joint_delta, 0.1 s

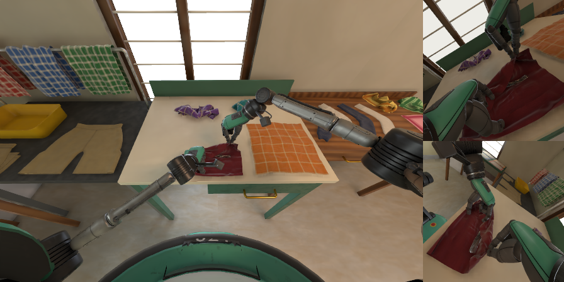R joints 66 38 -74 82 101 -65 -53, 481 -78 932, -8 0 -100, 4 100 -1, 0, tips 14 39 126, 16 52 126, 6 45 63, -11 43 56, -22 42 51. L joints 11 29 -48 119 -4 -70 61, 405 34 869, 11 -18 -98, -99 0 -11, 33, tips 15 -13 124, 15 -78 125, 6 -44 74, -9 -40 65, -21 -39 59. Torso joints 340. Base. Head 0 48. Camera 96 0 1393, 64 0 -77, 0 -100 0

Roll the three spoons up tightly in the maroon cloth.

R500500500500500500500501t502520493i504482493m500500501r500500500l501499501 L498500499498497504502484t500489499i501510499m500500498r500500498l501500497 B500500500
